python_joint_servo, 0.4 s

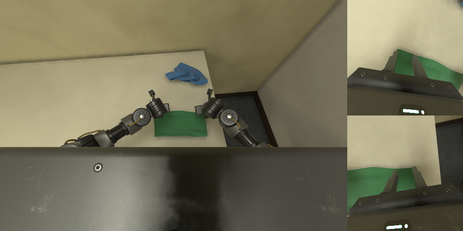R joints 8 16 -34 93 -14 -69 42, 488 -164 227, 42 3 -91, 14 -99 3, 39. L joints 19 12 -56 86 -1 -75 66, 489 80 227, 42 3 -91, 14 -99 3, 39. Torso joints 943. Base. Head 0 66. Camera 109 0 995, 41 0 -91, 0 -100 0
right.servo_j([0.147, 0.277, -0.591, 1.618, -0.250, -1.200, 0.739])
right.gripper.move(0.039)
left.servo_j([0.326, 0.206, -0.977, 1.507, -0.017, -1.303, 1.148])
left.gripper.move(0.039)
torso.move(0.943)
base.move(0.000, 0.000, 0.000)
head.move(0.000, 1.151)

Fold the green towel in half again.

right.servo_j([0.160, 0.264, -0.616, 1.541, -0.189, -1.141, 0.755])
left.servo_j([0.347, 0.191, -0.996, 1.420, -0.038, -1.235, 1.117])
head.move(0.001, 1.150)
